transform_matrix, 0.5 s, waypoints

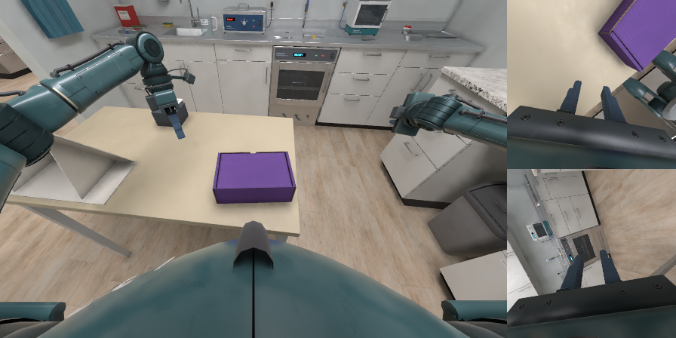R 623 -481 982, 80 -32 -51, -48 18 -86, 30. L 538 226 977, -22 -13 -97, -84 -48 26, 36. Base. Head 0 49. Camera 107 0 1296, 66 0 -75, 0 -100 0
right matrix: -0.370 -0.475 0.798 0.623 -0.929 0.178 -0.325 -0.481 0.013 -0.862 -0.507 0.982; gripper: 0.030
left matrix: 0.495 -0.841 -0.219 0.538 -0.869 -0.478 -0.132 0.226 0.007 0.256 -0.967 0.977; gripper: 0.036
base: 0.000 0.000 0.000
head: 0.000 0.849

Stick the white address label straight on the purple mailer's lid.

right matrix: -0.370 -0.475 0.798 0.622 -0.929 0.178 -0.325 -0.481 0.012 -0.862 -0.507 0.982
left matrix: 0.495 -0.841 -0.219 0.538 -0.869 -0.478 -0.132 0.226 0.006 0.255 -0.967 0.978
base: -0.009 -0.034 0.088
head: 0.002 0.848
